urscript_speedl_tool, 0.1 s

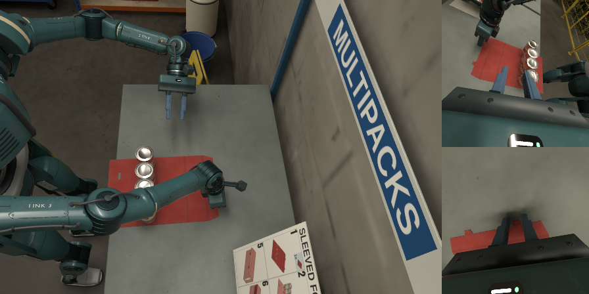R 96 1041 417, 26 97 3, 10 1 -99, 27. L -64 856 616, -1 56 -83, -98 -18 -10, 32. Base. Camera 1878, 8 86 51, 100 -9 0

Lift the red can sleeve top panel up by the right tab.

speedl(in_tool([-0.012, 0.000, 0.015, 0.00, 0.00, 0.00]), a=5) # right
rq_move(192) # right
speedl(in_tool([0.000, 0.000, 0.000, 0.00, 0.00, 0.00]), a=5) # left
rq_move(182) # left
set_base([0.000, 0.000, 0.00])
